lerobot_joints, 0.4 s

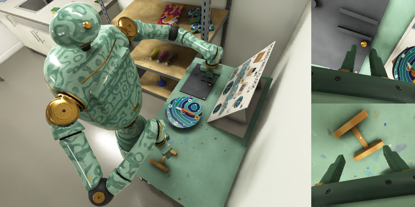R joints 50 38 -61 123 111 -135 62, 354 -156 99, -2 -1 -100, -87 50 1, 80. L joints 44 50 -46 95 98 -114 -25, 460 339 57, 0 0 -100, 100 -8 0, 28. Torso joints 396. Base. Camera 571 -381 903, -35 46 -82, 91 38 -18
{"right_j1.pos": 49.7, "right_j2.pos": 37.9, "right_j3.pos": -60.8, "right_j4.pos": 122.8, "right_j5.pos": 111.2, "right_j6.pos": -135.5, "right_j7.pos": 62.2, "right_grip.pos": 73, "left_j1.pos": 44.2, "left_j2.pos": 50.5, "left_j3.pos": -46.3, "left_j4.pos": 95.1, "left_j5.pos": 98.4, "left_j6.pos": -114.1, "left_j7.pos": -25.0, "left_grip.pos": 25, "t1.pos": 396.1, "forward.pos": 0.0, "left.pos": 0.0, "turn_left.pos": 0.0}

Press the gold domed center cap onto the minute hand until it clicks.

{"right_j1.pos": 49.7, "right_j2.pos": 37.9, "right_j3.pos": -60.8, "right_j4.pos": 122.8, "right_j5.pos": 111.2, "right_j6.pos": -135.5, "right_j7.pos": 62.2, "right_grip.pos": 73, "left_j1.pos": 43.9, "left_j2.pos": 50.2, "left_j3.pos": -46.3, "left_j4.pos": 94.7, "left_j5.pos": 97.6, "left_j6.pos": -113.5, "left_j7.pos": -25.3, "left_grip.pos": 25, "t1.pos": 396.1, "forward.pos": 0.2, "left.pos": 0.1, "turn_left.pos": 0.0}
